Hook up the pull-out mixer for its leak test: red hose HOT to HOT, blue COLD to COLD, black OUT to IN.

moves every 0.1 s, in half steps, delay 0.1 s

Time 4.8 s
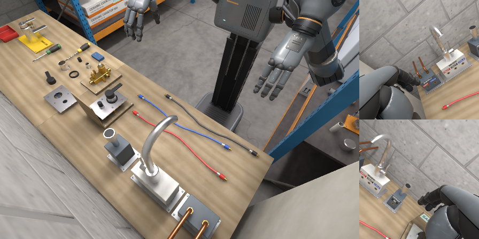C558 R468597407501600500443501418096t517487622i529606624m506607625r482607621e459596499 L563601350500600500557500582096t517513622i529394623m506393625r482393621e633623380

hold
Lm500502500
Lm500519499r501511502
Lm500544486r504542495
Li500501500m500556464r505563468
Lm500543457r504553450
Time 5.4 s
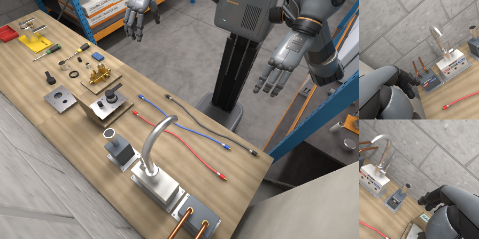C558 R468597407501600500443500418096t517487622i529606624m506607625r482607621e459596499 L563601350500600500557500582081t517513622i529394624m506437611r486435615e633623380

Lm500520468r501526456
Lr500505477
Lm500501494r500501492
Lm500500495r500500495
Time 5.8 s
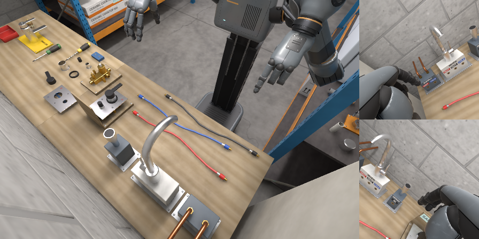C558 R468597407501600500443500418096t517487622i529606624m506607625r482607621e459596499 L563601350500600500557500582071t517513622i529395624m506457579r487461571e633623380

Rm500498500 Lr500499496
Rm500481499r501490501
Rm500456486r504458495
Ri500499500m500444464r505437468
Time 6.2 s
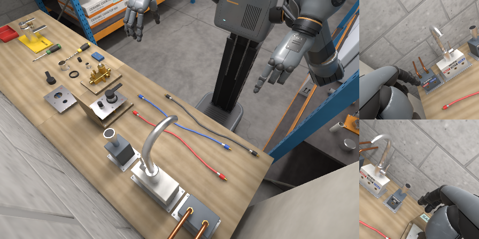C558 R468597407501600500443500418092t517487622i529606624m506586622r483592622e459596499 L563601350500600500557500582071t517513622i529395624m506456575r487460567e633623380

Rm500457457r504447448
Rm500480468r501475453
hold
Rm500498494
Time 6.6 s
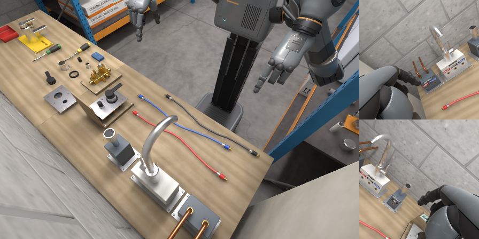C558 R468597407501600500443500418070t517487622i529605624m506544580r487540569e459596499 L563601350500600500557500582071t517513622i529395624m506456575r487460567e633623380

Ri500499501m500500495r500500497 Li500501501
R498502501498502492500t500506502i499489502 L496502500499502503500t500494502i499511502
R496504500495502480500t500511502i498483500 L490504499501504506500t500489502i498517500e508502502
R491506501490504464500t500512502i499486499 L483506499502506511500t500488502i499514499e518500503
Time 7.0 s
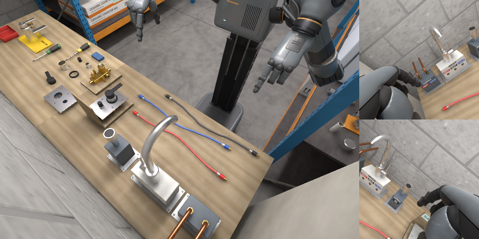C558 R468598407508600498442503418060t517492623i528594625m506544575r487540567e459597500 L562601350498600500558501581061t517508623i528406625m506456575r487460567e634623381

R487508501487506452500t500511500i499490493 L477510497501508513500t500489500i499510493e526500505
R487510501485508444500t500510494i500495493 L475512497501510518500t500490494i500505493e526506508
R489510502484508442500t500509491i500496493 L474512495502510520500t500491491i500504493e521512508
R492510502484510442500t500508490i500497493 L476514496501508518500t500492490i500503493
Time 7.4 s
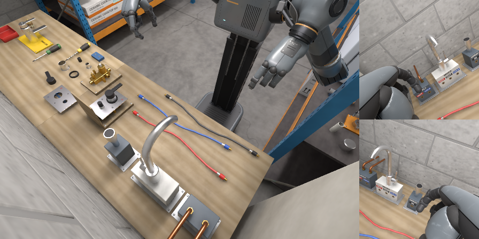C558 R467599407545588486442517420040t517507620i527583617m506544575r487540567e458606504 L556603349486599502563508577040t517493620i527417617m506456575r487460567e639624382

R492510502484512442500t500504493i500497494 L478516495501508518500t500496493i500503494
R493510504486512441500t500503496i500499499 L478516495500508519500t500497496i500501499
R493512504486512441500t500507499i499493499m500500499r500500499 L478518495500508519500t500493499i499507499m500500499r500500499
R494514506487512443500t500501497i500499499m500500501r500501500 L480518494500506519500t500499497i500501499m500500501r500500501
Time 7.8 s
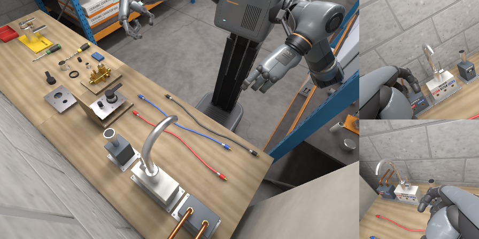C558 R466600407576559472446533422032t517513613i527580613m506544575r487540566e459618509 L551607348473596504566516573033t517487613i527420613m506456575r487460567e639631384

R495514508487514443500t500505500i500494498m500500499r500500499 L481520492500506519500t500495500i500506498m500500499r500500499
R496514505488516442500t500509499i499491497m500500497r500500497 L483520491498506520500t500491499i499509497m500500497r500500497
R498514504491516442500t500498499i500503500m500501500r500500501 L485522490498506520500t500502499i500497500m500499500r500500499
R498514504491518442500m500500501 L487522489497504518500m500500501r500500501
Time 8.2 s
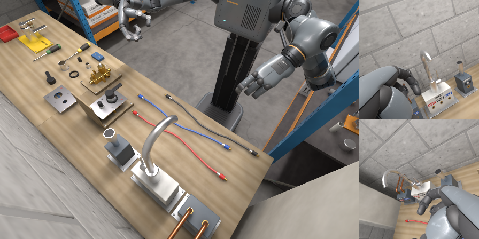C558 R465602407589519459455548425022t517519612i526572611m506544573r487540565e462632514 L547611346459591504566526570022t517481612i526428611m506456573r487460565e640639388

R499514503491520442500e533570520 L488522491496504516500
R499514503492520444500 L489522493494504518500
R500510500494520443500 L490522492494502518500
R501508497494520443500 L490522492491502517500
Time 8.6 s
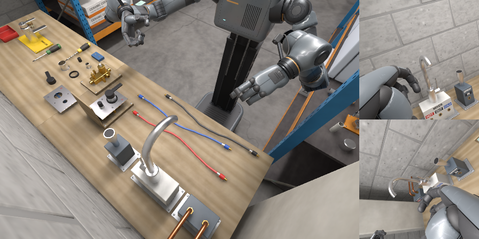C558 R465603407581479446467561428033t517513610i527580612m506544575r487540567e470646519 L544616344448585502564537567033t517487610i527420612m506456575r487460566e641647393

R501502495494520443500 L490518492489502513500
R500502493495520442500 L491518493488502512500
R500500493495520442500 L491520496487502513500
R501498490494520443500 L492518498487502513500
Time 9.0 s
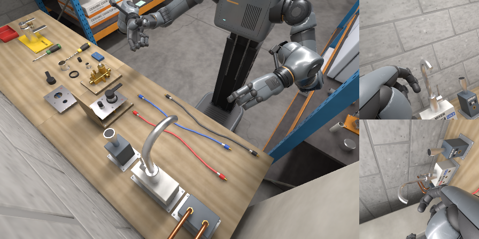C558 R464603405556447436485569429033t517513610i527580612m506544575r487540567e477656522 L541619342440580496561549563033t517487610i527420612m506456575r487460567e641653398

R501496490494520443500 L492516498486500511500
R500496488494518443500 L490516499482500509500
R500496488494518443500 L489516502481502507500
R498496489493518441500 L489518502481502507500
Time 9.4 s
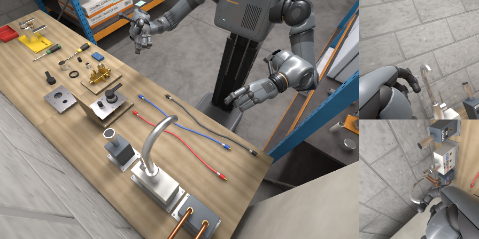C558 R462601402519428434504568427033t517513610i527580612m506544575r487540567e483661524 L539623341434574487557561555033t517487610i527420612m506456575r487460567e642658403

R499498491491516442500 L489518502480502505500
R500502493489516443500 L489520504479500503500
R501504495489516443500 L489524504478500502500
R503506498488516442500 L489528502477500500500
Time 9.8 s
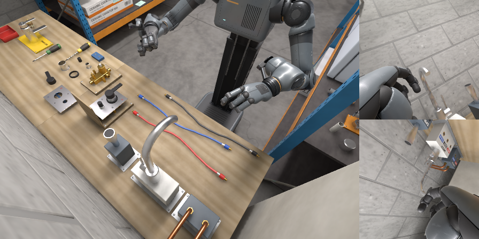C558 R461602401478424439522557421033t517513610i527580612m506544575r487540567e482659527 L537627341432569475556570544033t517487610i527420612m506456575r487460567e642662407

R501508502487516443500 L490530499476498498500
R493516509485518444500 L494530494476496496500
R495522510485520444500 L500530488480494494500
R499520510487518452500 L503524486485494495500
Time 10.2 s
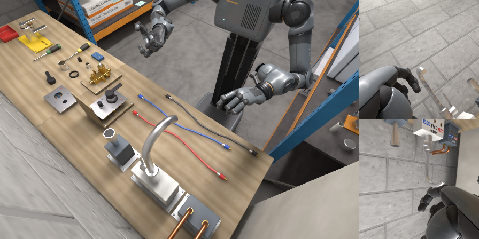C558 R459605402441435452531536412033t517513610i527580612m506544575r487540567e471646530 L535633340435566462557575533033t517487610i527420612m506456575r487460567e643665411

R499516510490514464500 L503518489489496497500
R498510508492510479500 L501510495492498498500
hold
hold
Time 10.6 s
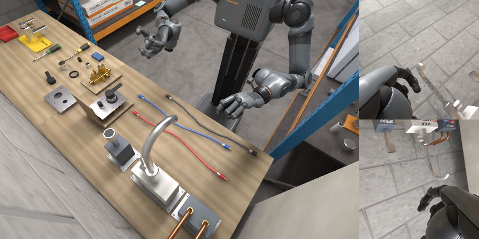C558 R459608404427445460530526408033t517513610i527580612m506544575r487540567e474650528 L536636338437565457558576530033t517487610i527420612m506456575r487460567e643666413

R500498500500500500500
hold
hold
B505500502
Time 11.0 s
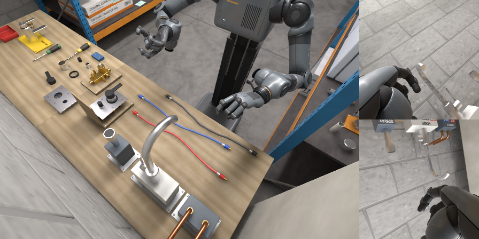C558 R459608404427445460530526408033t517513610i527580612m506544575r487540567e474650528 L536636338437565457558576530033t517487610i527420612m506456575r487460567e643666413

B516500509
B532501517
B545501525
R495508482 L497510486 B554501528
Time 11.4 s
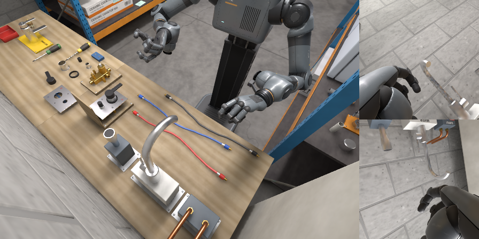C558 R457607390429444457534526410033t517513610i527580612m506544575r487540567e466650512 L537635327439564454556576532033t517487610i527420612m506456575r487460567e640666405

B557502530
B554502529
B545501523
B532501514
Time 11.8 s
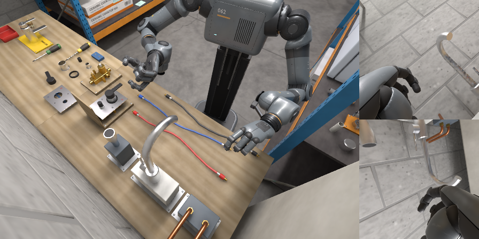C558 R454608357432445451541526413033t517513610i527580612m506544575r487540567e453650482 L539636302443565449554576537033t517487610i527420612m506456575r487460567e636666391

R501496513 L501494508 B517500508
hold
R503494512
hold
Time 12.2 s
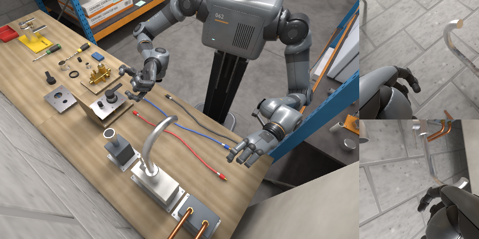C558 R453608353433445450542526413033t517513610i527580612m506544575r487540567e451650477 L540636298444565448553576538033t517487610i527420612m506456575r487460567e635666387

L500500500
hold
hold
hold
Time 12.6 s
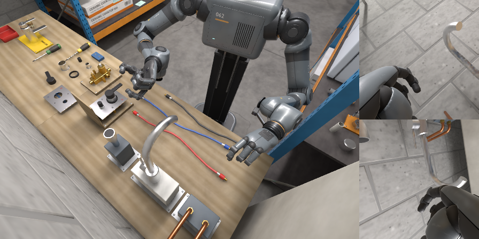C558 R453608352433445450542526413033t517513610i527580612m506544575r487540567e451650477 L539636298444565448553576538033t517487610i527420612m506456575r487460567e635666388

hold
R501496502 L501496502
R500488500e500488500 L500488500e500488500
R499474498e500472500 L499474498e500472500
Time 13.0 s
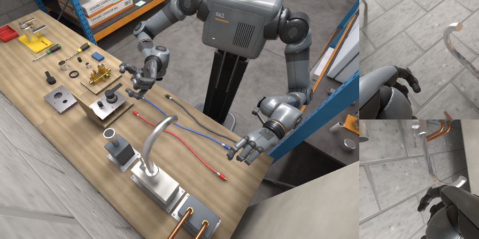C558 R453607353433445450542526413033t517513610i527580612m506544575r487540567e451649477 L540635298444565448553576538033t517487610i527420612m506456575r487460567e635665387

R500458500e500460500 L500458500e500460500
R501452502e499456498 L501452502e499456498
R501454502e500456500 L501454502e500456500
R500466500e503462503 L500468500e502462504
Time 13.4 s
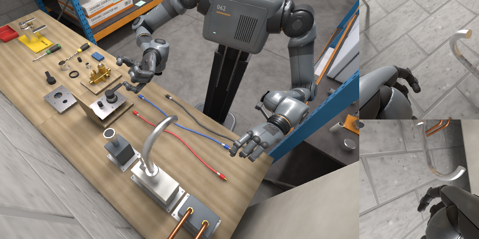C558 R453597353433445450542526413033t517513610i527580612m506544575r487540567e451640477 L540625299444565448553576538033t517487610i527420612m506456575r487460567e635656387

R500484500e503480503 L500484500e502478504
hold
L500500500
hold
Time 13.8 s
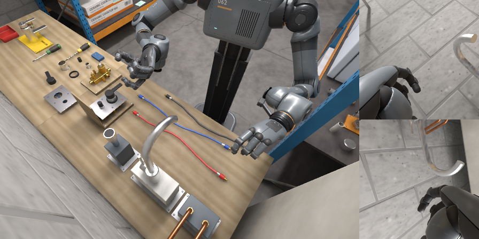C558 R453595353433445450543526413033t517513610i527580612m506544575r487540567e451637477 L540623298444565448553576538033t517487610i527420612m506456575r487460567e635653388

hold
R499518507496506491500 L501512502500496496500
R498542516489514479500 L500530506502492490500
R497568523484522468500 L500548511502486484500
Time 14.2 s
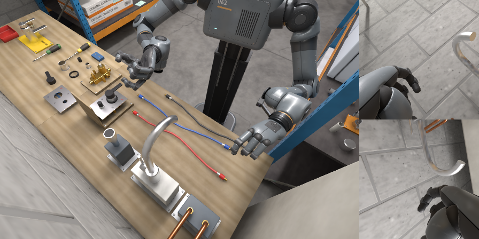C558 R453600355427448456540520411033t517513610i527580612m506544575r487540567e455642477 L540626299448567447554574540033t517487610i527420612m506456575r487460567e634654389

R495582530480526458500 L501558513502484480500
R494590533479528455500e575564499 L501564513504482479500
R494592533478530453500e573552498 L501566513504480479500
R492590534478530453500 L501568513503480477500
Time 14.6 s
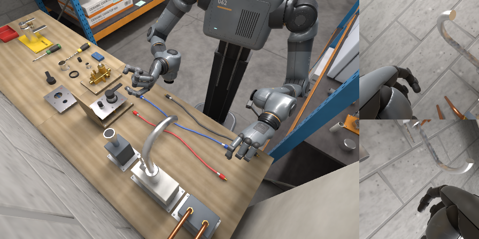C558 R451619362407471479523495403033t517513610i527580612m506544575r487540567e471656477 L541640301466575443559564549033t517487610i527420612m506456575r487460567e627660396

R491592534478530453500 L501568513503482477500
R491592534479530455500 L501568513503482477500
R490592533479532455500 L501566513503482477500
R488590533478532453500 L500566511504482479500
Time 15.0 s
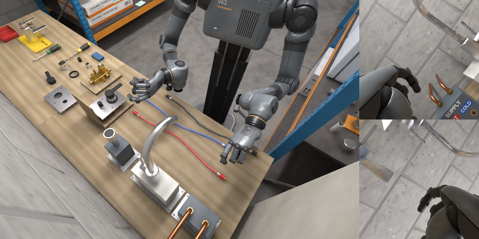C558 R448641371400504504495475403033t517513610i527580612m506544575r487540567e486663477 L542655304488581442562552559033t517487610i527420612m506456575r487460567e621664403

R488590533478530453500 L498568512506480478500
R486590534478530453500 L498568512505480476500
R485590537478530453500e541510500 L500566511503482477500e486504504
R485592537478530453500e516504502 L500568511503482477500e501498491
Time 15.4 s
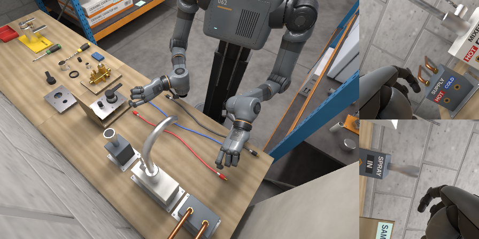C558 R446662379411541522463467413033t517513610i527580612m506544575r487540567e498667476 L543670306510583445560539570033t517487610i527420612m506456575r487460567e615665407

R484592535479528455500e500500504 L502568510503482477500e493498490
R484590535479528455500e501500508 L500568511504482479500e493496483
R484584535480528457500e502500510 L500564511504482479500e490496482
R486568528483522464500e495498509 L501552508502486484500e486498488
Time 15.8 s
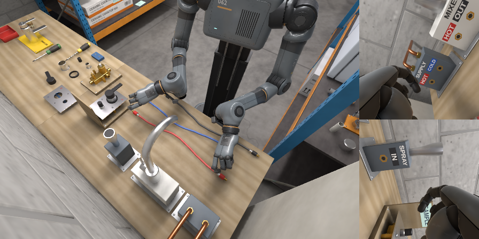C558 R443683387436571530435471429033t517513610i527580612m506544575r487540567e498667478 L544685309531581450555528579033t517487610i527420612m506456575r487460567e614665404

R491548519489516474500e499500507 L500536504502490488500
R496524510495508487500 L501518502
hold
R500498500500500500500
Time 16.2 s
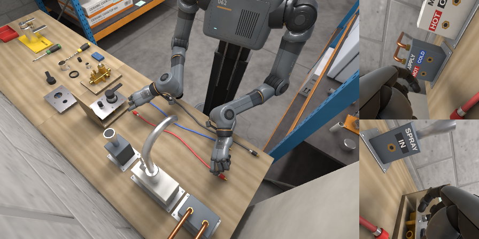C558 R442690390447580530427476436033t517513610i527580612m506544575r487540567e498667479 L544690309537579452553524581033t517487610i527420612m506456575r487460567e612665403

hold
R500500500
hold
R499512498t500505497i500495497 L498512501500498500500t500495497i500505497
R498534496 L496534500502494499500e500494485
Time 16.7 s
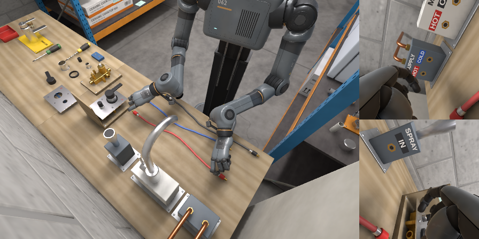C558 R442690390447580530427476436033t517513610i527580612m506544575r487540567e498667479 L544690309537580452553524581033t517487610i527420612m506456575r487460567e612665403

R496556495500502500500 L495554498502490499500i500505498e495492478
R496574495t500504499i500496499 L494570496500486500500t500496499i500504499e483494481
R497570493500502500500r500500499 L493568499500486500500e485494480
R497552497t501511498i499490497m500500498r500500498 L496548500500490500500t501489498i499510497m500500498r500500498e491494480
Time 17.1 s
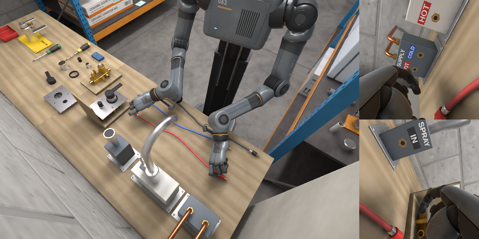C558 R441703389448579531426476437024t517518607i526574609m506544575r487540567e498667478 L543703309541580456546524586024t517482607i526426609m506456575r487460567e609663399

R499534498t500502500i500498500m500500501r500499500 L500534500t500498500i500502500m500500501r500500501e493496490
R500528500t500507499i499492498m500500499r500500499 L501528502500498500500t500493499i499508498m500500499r500500499e492498497
R500526500t499496501i500503502m500500501r500500501 L499526503t499504501i500497502m500500501r500500501
R500526500t499498501 L498526501t499503501
